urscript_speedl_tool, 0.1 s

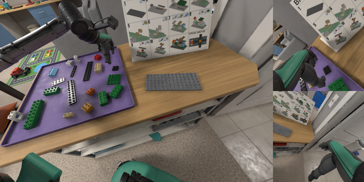R 369 69 32, 0 100 0, 35 0 93, 96, tips 15 -12 123, 21 106 124, 4 106 125, -13 107 122, -28 104 102. L -159 272 425, 0 100 -1, -9 -1 -100, 39, tips 16 -8 120, 16 -81 114, 6 -44 75, -10 -40 66, -22 -39 60. Base. Camera 347, -10 79 60, 99 13 0

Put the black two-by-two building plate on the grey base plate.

speedl(in_tool([0.000, 0.000, 0.000, 0.00, 0.00, 0.00]), a=5) # right
rq_move(0) # right
set_thumb([0.000, 0.000, 0.000]) # right
set_index([0.000, 0.000, 0.000]) # right
set_middle([0.000, 0.000, 0.000]) # right
set_ring([0.000, 0.000, 0.000]) # right
set_little([0.000, 0.000, 0.000]) # right
speedl(in_tool([0.002, 0.002, 0.091, 0.00, 0.00, 0.00]), a=5) # left
rq_move(173) # left
set_thumb([-0.002, 0.008, 0.010]) # left
set_index([0.000, 0.000, 0.000]) # left
set_middle([0.000, 0.000, 0.000]) # left
set_ring([0.000, 0.000, 0.000]) # left
set_little([0.000, 0.000, 0.000]) # left
set_base([0.000, 0.000, 0.00])
